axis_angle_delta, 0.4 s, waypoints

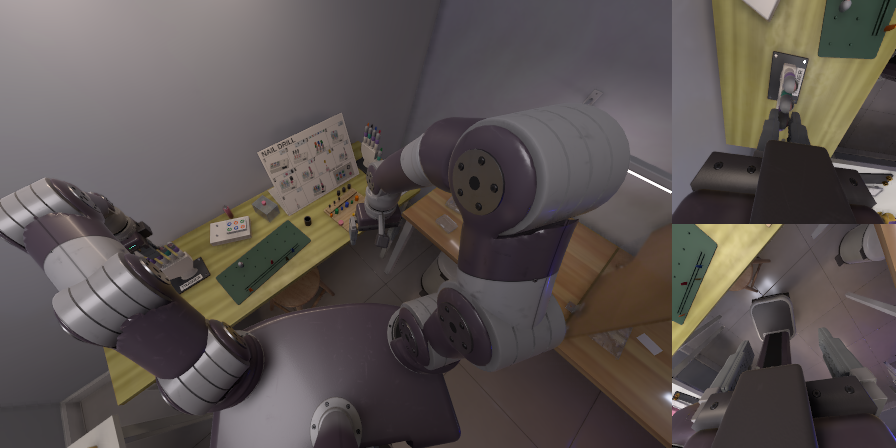R 315 -150 1115, 0 0 -100, 0 -100 0, 94. L 421 507 997, 1 1 -100, -86 -51 -1, 17. Base. Camera 9 -10 1676, 54 -8 -84, -14 -99 0

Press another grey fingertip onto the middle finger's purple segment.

right position: 0.2 0.2 0.0
left position: 0.0 -0.1 0.1; rotation: -0.62 0.79 0.00 0.8; gripper: 2.7
base: 0.0 0.0 0.0
